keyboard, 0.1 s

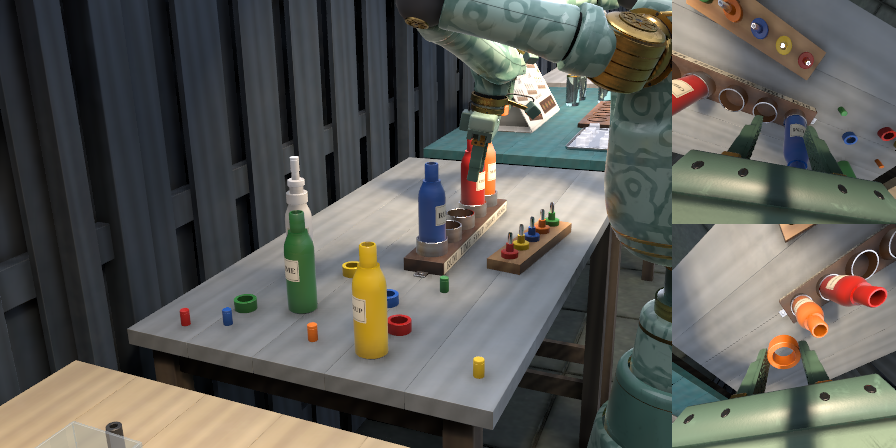R 366 341 1793, -8 99 9, -75 0 -66, 41. L 256 403 1467, -15 99 7, -32 2 -95, 58. Base. Camera 593, -2 32 95, 100 5 0

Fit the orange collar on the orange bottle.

R> a8 s8 q1 j1 x10 L> a13 f6 s19 q3
